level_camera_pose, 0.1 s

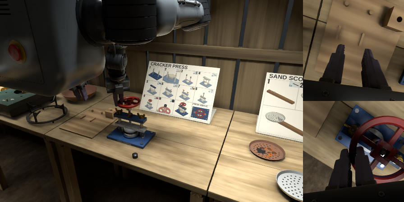R -155 403 869, -8 97 25, 96 0 29, 12. L -369 442 1026, 10 95 28, 95 0 -32, 31. Base. Camera 595, -1 42 91, 100 2 0
R461601467492597525596500529012 L408611506510595528595500468031 B500500500

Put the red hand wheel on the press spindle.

R462601468493597525596500529000 L408610507
